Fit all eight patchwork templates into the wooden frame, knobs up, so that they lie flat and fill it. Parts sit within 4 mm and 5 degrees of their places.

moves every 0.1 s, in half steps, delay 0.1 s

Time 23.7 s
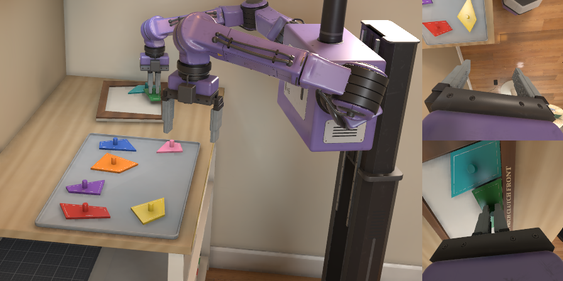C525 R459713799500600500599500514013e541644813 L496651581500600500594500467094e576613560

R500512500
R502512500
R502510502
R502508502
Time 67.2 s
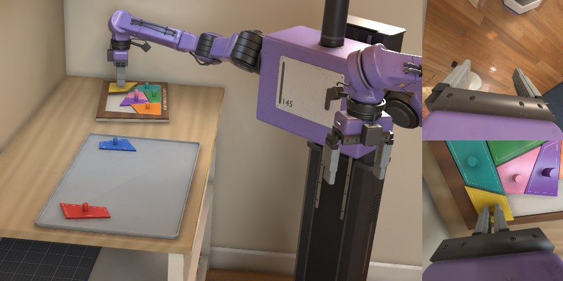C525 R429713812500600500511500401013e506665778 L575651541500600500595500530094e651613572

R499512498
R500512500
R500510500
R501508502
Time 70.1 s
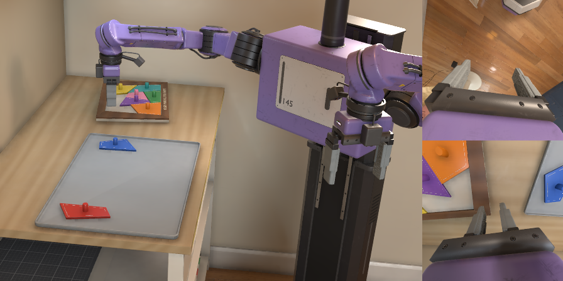C525 R430704741500600501518501402033e504658780 L575651541500600500595500530094e651613572

R507500332497494499500
R507500332
R507500332500496500500
R507500334500496500500
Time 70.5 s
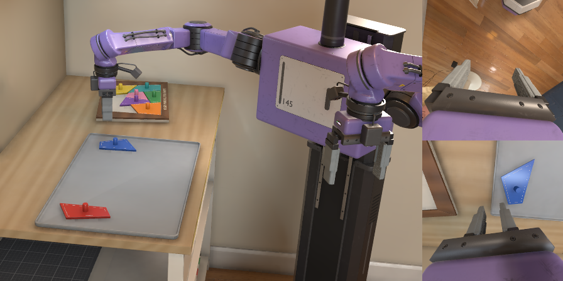C525 R431704714500600500520500402033e491653773 L575651541500600500595500530094e651613572

R507500332500496500500
R507500334498496501500
R507500332498496501500
R507500332498496501500
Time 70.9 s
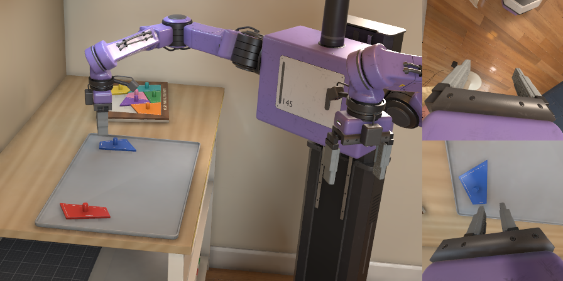C525 R432704687500600501522501403033e475646758 L575651541500600500595500530094e651613572

R505500333498494501500
R505500333
R505500333498496501500
R507500332498496501500
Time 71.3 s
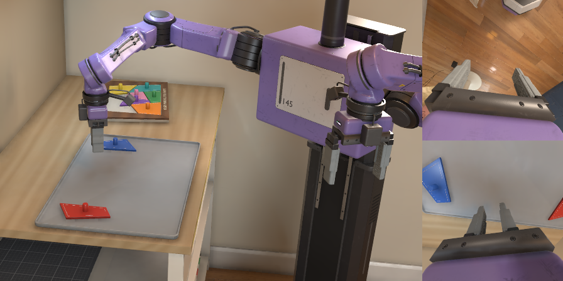C525 R432704660500600501525501403033e464639737 L575651541500600500595500530094e651613572

R507500332498496501500e475480344
R505500333498496501500e488494345
R506500337498496501500
R506502343498496501500
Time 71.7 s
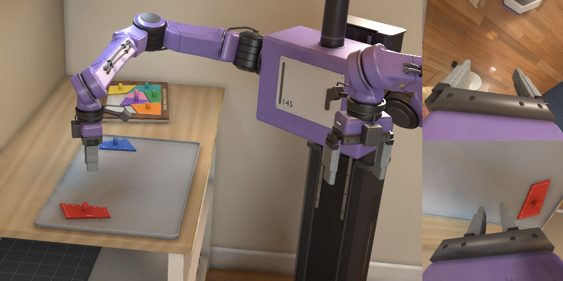C525 R433704634501600501527501404033e461636711 L575651541500600500595500530094e651613572

R506506360496496501500
R504512380496496501500
R502522415
R500528447
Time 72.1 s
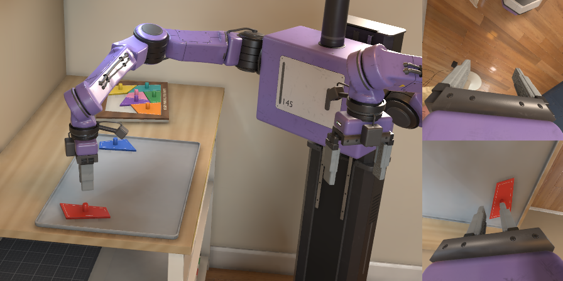C525 R434706613501600500529500404033e465638690 L575651540500600500595500530094e651613572

R500524475
R499514490
hold
hold
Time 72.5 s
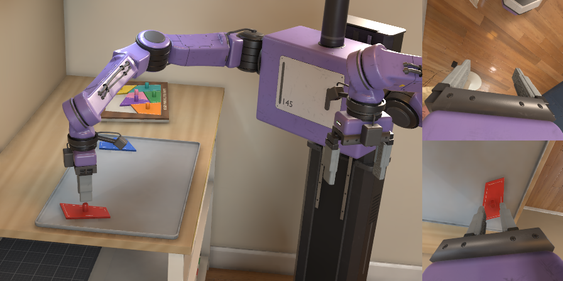C525 R434709610500600500529500404033e466640687 L575651541500600500595500530094e651613572

hold
R500514500
R500526500
R500538500e500522494
R500540500e500522494
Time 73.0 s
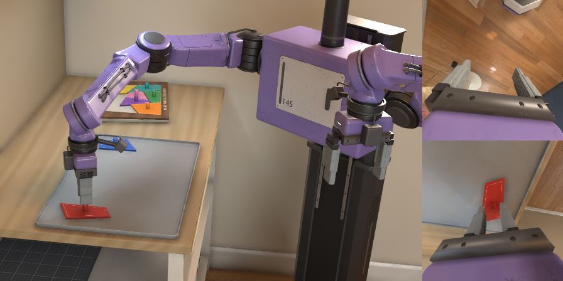C525 R434712610500600500529500404033e466641686 L575651541500600500595500530094e651613572

R500534500e499524498
R501526502e500514500
R501516502
hold
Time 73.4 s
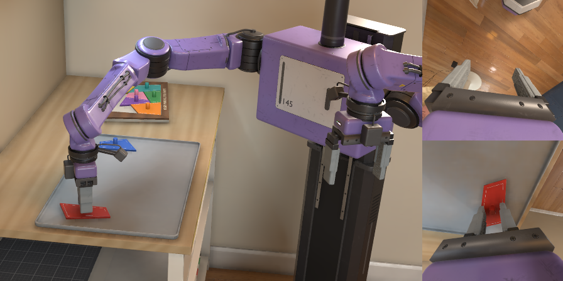C525 R434717610500600500529500404033e466644686 L575651541500600500595500530094e651613572

R500502500
hold
R500500500500500500475
hold
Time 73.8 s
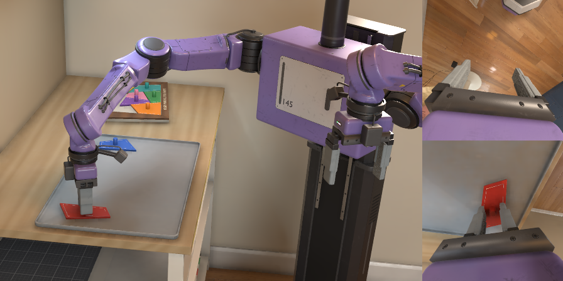C525 R434718610500600500529500404014e466644686 L575651540500600500595500530094e651613572

R500500500
hold
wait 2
R500482500
R499464504
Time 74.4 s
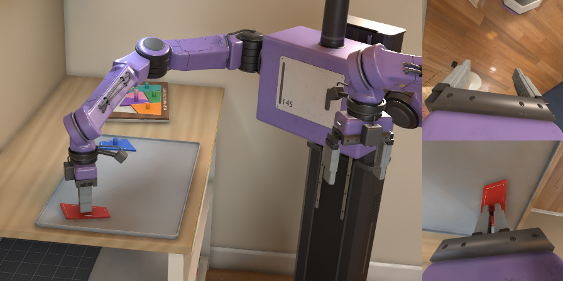C525 R434717610500600500529500404013e466644686 L575651541500600500595500530094e651613572

R500438517501504502500
R498426537500510500500
R497428571500518500500e476460583
R495440606502528499500e475466615
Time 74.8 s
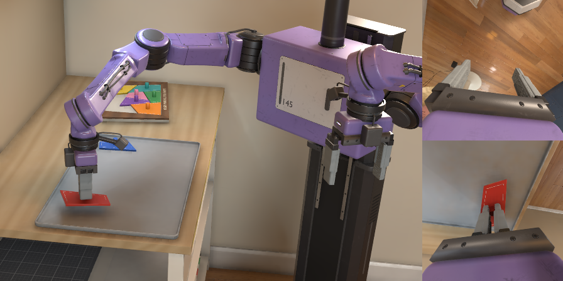C525 R433707615500600499525500403013e464638693 L575651540500600500595500530094e651613572

R495462635502534499500
R494480653501540497500
R495494661501542497500
R496500663501544497500
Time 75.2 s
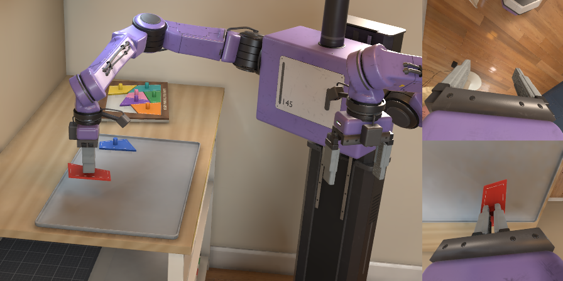C525 R432702638499600500505500400013e461634716 L575651541500600500595500530094e651613572

R496502663501544497500
R496502663502544499500
R495502665502542499500
R496502665502542499500
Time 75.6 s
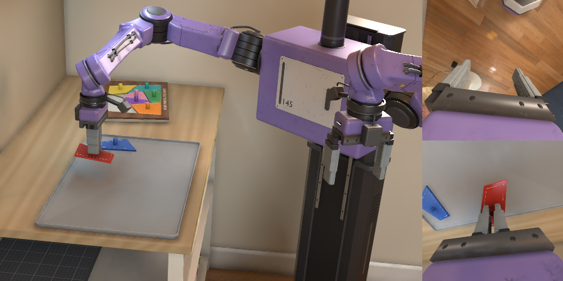C525 R432702664500600500481500402013e466637741 L575651541500600500595500530094e651613572

R494502663502542499500
R496502663502544499500
R494502663502544499500e580564607
R494502663502544499500
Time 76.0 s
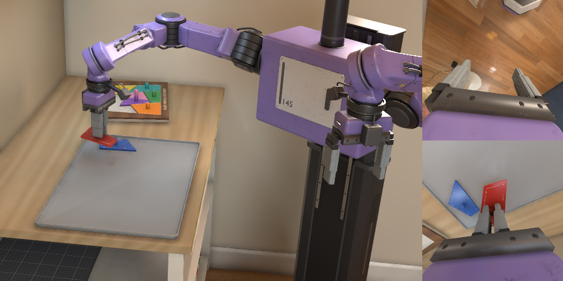C525 R431702690500600499458499409013e477648761 L575651541500600500595500530094e651613572

R493500666502544499500
R493500666502544499500
R493500668502544499500
R493500668502544499500
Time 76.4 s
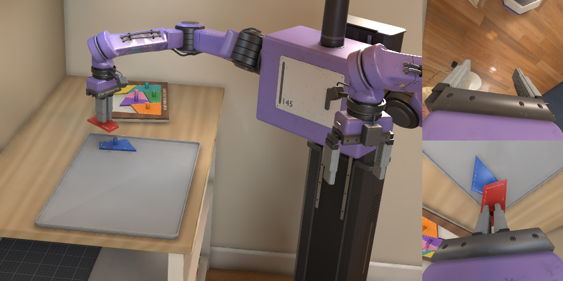C525 R430702717500600499437499422013e492656773 L575651541500600500595500530094e651613572

R493500668502542499500
R495500665502542499500e571528532
R495500667502544499500e564528524
R495500665502544499500
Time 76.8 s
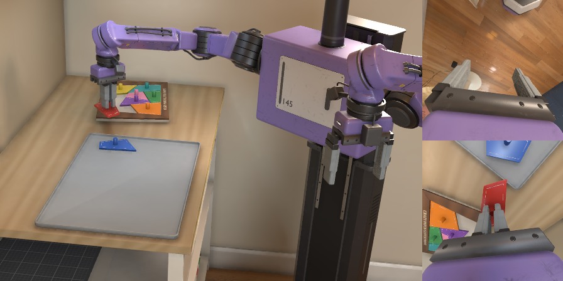C525 R429702743500600499421499439013e504661779 L575651541500600500595500530094e651613572

R495502665502544499500
R495502665502542499500
R495506661502542499500e521510505
R494512653503540501500
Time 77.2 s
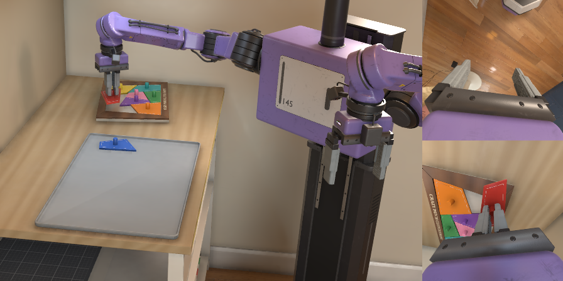C525 R428702769500600499408500460013e510662781 L575651541500600500595500530094e651613572

R495528629503534501500
R497542601503526501500
R499550564502516499500
R500550536
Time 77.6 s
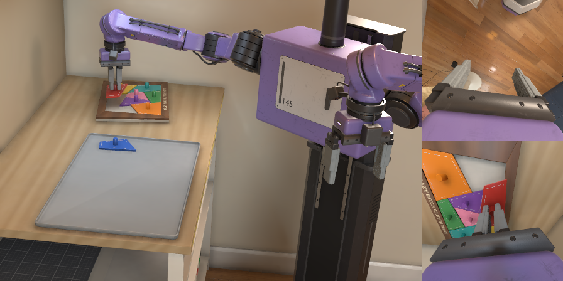C525 R428708787500600500403500475013e511665780 L575651541500600500595500530094e651613572

R499536515
Re501514496
hold
hold
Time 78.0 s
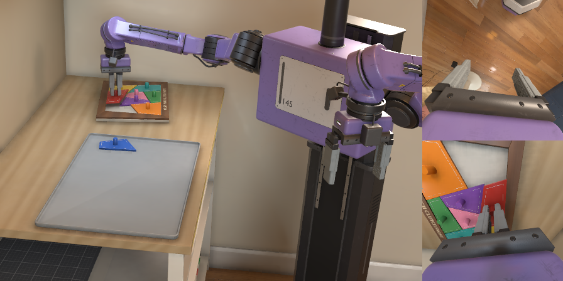C525 R428713789500600500403500476013e511667780 L575651541500600500595500530094e651613572

hold
hold
R500502500
R499506498
R499510498
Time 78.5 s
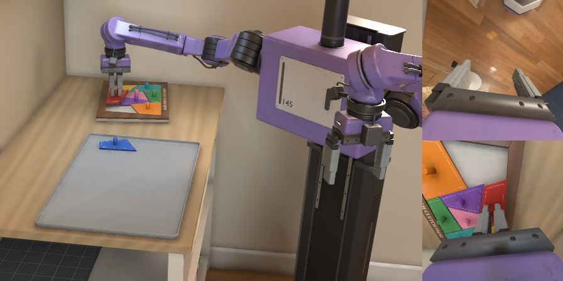C525 R428713789500600500403500476013e511667780 L575651541500600500595500530094e651613572

R499512498
R500512500
R500510500
R500510500
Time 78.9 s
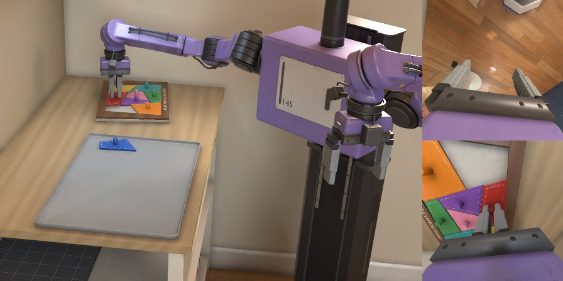C525 R428714789501600501403501476013e510667779 L575651540500600500595500530094e651613572

R501510502498502501500
hold
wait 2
R500496500496500501500
R500488500492500501500
